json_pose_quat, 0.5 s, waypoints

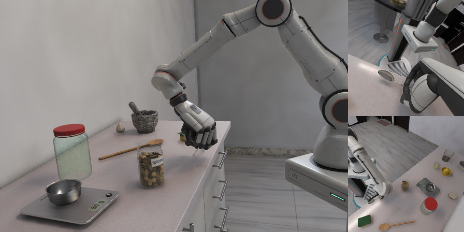R 383 -333 27, 2 -18 -98, -65 74 -15, 0, tips 24 56 154, 27 73 155, 9 62 91, -14 58 81, -31 59 74. Camera 882 684 430, -36 -90 -23, -92 39 -6
{"arm": {"position": [0.383, -0.333, 0.027], "rotation": [0.020, 0.347, -0.933, 0.090], "gripper": 0.000, "thumb": [0.024, 0.056, 0.154], "index": [0.027, 0.073, 0.155], "middle": [0.009, 0.062, 0.091], "ring": [-0.014, 0.058, 0.081], "little": [-0.031, 0.059, 0.074]}}

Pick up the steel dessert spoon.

{"arm": {"position": [0.398, -0.322, 0.056], "rotation": [-0.022, 0.349, -0.935, 0.057], "gripper": 0.001, "thumb": [0.027, 0.069, 0.147], "index": [0.029, 0.062, 0.148], "middle": [0.009, 0.064, 0.089], "ring": [-0.014, 0.061, 0.079], "little": [-0.030, 0.059, 0.073]}}
